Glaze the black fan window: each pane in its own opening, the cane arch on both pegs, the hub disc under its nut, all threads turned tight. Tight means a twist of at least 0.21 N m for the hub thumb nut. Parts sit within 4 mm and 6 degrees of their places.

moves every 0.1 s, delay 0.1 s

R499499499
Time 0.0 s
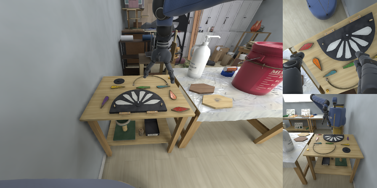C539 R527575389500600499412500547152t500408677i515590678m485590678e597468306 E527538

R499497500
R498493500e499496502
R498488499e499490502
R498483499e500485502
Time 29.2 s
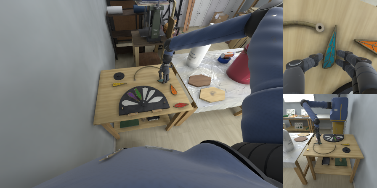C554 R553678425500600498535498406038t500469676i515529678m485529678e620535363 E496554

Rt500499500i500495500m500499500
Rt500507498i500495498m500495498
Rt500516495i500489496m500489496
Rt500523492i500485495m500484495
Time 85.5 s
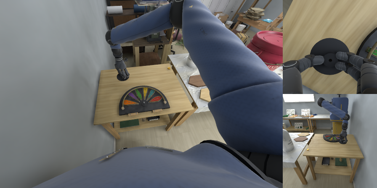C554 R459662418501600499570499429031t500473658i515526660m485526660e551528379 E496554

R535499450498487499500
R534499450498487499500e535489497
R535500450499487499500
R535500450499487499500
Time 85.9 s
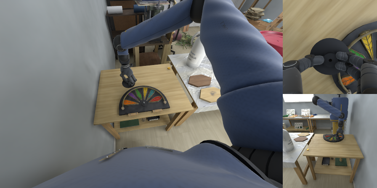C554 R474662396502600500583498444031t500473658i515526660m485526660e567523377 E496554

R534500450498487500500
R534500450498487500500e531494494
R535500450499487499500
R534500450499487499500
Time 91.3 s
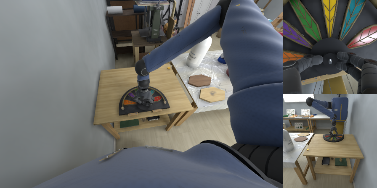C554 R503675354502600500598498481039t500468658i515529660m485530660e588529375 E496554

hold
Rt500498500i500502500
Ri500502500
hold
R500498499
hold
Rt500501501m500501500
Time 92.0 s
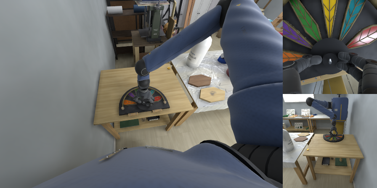C554 R503674354502600500598498481042t500467659i515532660m485531660e588529375 E496554

Ri500499500
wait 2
R499485499t500501500m500499500
R500472501500503500500t500503499i500498499m500497499
R508471514500516500500t500507498i500495499m500494498
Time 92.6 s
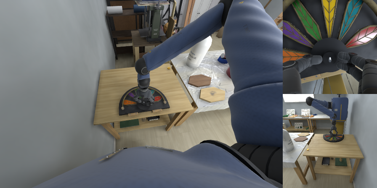C554 R504669354502600500598498479040t500468659i515531660m485530660e590524374 E496554

R518479528500530500500t500503500i500497500m500497500e533490488
R525488540500540500500t500502500i500498500m500498500e539497487
R528495546500546500500t500499501i500500501m500501501e539505487
R529499547500548500500t500500499i500498500m500498500e536511488
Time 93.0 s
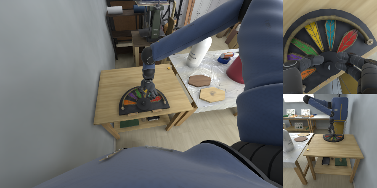C554 R514663370502600498571498429033t500472658i515528660m485527660e605522368 E496554

R528499547500548500500t500499500i500500501m500501500e534510488
R528498547501548500500e529511489
R528498546501548500500t500499501i500501500m500501500e526513490
R529498546501548500500e520513492
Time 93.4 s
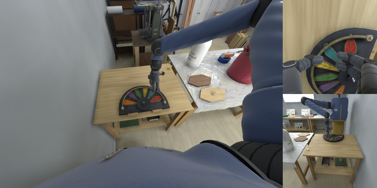C554 R527663391500600498505498400034t500471658i515527660m485528660e618527363 E496554

R529500546501548499500e516513494
R528499546501548499500e514513495
R529498547501548499500e512514496
R529498546501548499500e508515498
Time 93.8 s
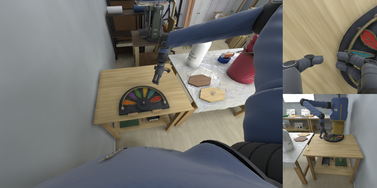C554 R540663412499600498436498423034t500471659i515528660m485528660e624532360 E496554

R529499546501548499500e505513499
R528498547502548499500e502515501
R528498546501548499500e499517503
R528498546501549499500e496515504
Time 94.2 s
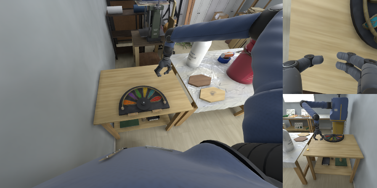C554 R554663432499600499401499487034t500471659i515528660m485528660e625538360 E496554

R528499546501548499500e492515506
R528498546501548499500e487517509
R529498546501548499500e481508511
R528499546501548499500e473504514
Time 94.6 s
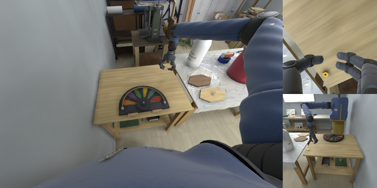C554 R568664453499600499418500558034t500471659i515528660m485528660e620543364 E496554

R527499546501547499500e471512515
R524510542501542499500
R520523534501535499500
R511529519501521499500
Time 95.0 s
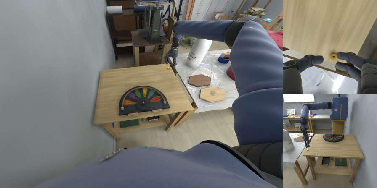C554 R579669471499600498470501595034t500471659i515528660m485528660e607551370 E496554

R503525507502508499500
R499514500
hold
R498499498
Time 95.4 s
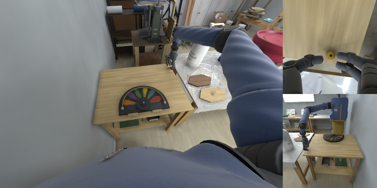C554 R581676472500600500477500597034t500471659i515528660m485528660e605556371 E496554

hold
hold
hold
R499499499t500502500i500499500m500499500
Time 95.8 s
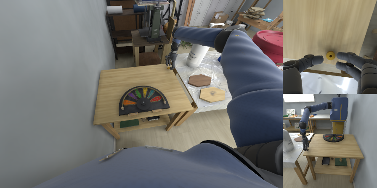C554 R580676473500600500476500597034t500471659i515528660m485528660e605556371 E496554

R498500499t500504498i500497499m500497499
R497502498t500502500i500499500m500499500
R497503498t500504499i500497499m500497499
R498503499t500500501i500499501m500499501
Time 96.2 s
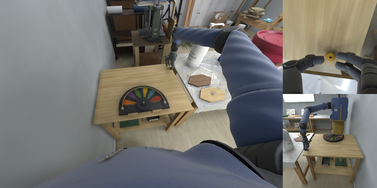C554 R580678473500600500476500597029t500474658i515526660m485526659e604557371 E496554

R499503499t500501500i500498500m500498500
R500503498t500498501i500501501m500501501
R500504498t500499500i500500501m500501500
R499504499i500501500
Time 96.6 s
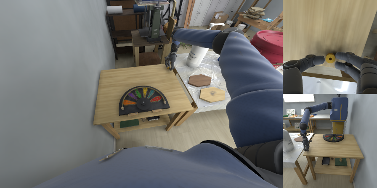C554 R580680473500600500476500597029t500474659i515525660m485525660e604559371 E496554

R499503499i500500499
R499503498i500500499
R499504498m500499500
R499504498
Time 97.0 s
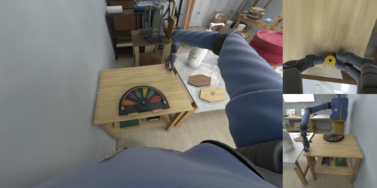C554 R580682473500600500476500597029t500474658i515525660m485526660e603561371 E496554

R499503498
R499498498
Rt500500501
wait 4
Rt500501500i500499500m500499500
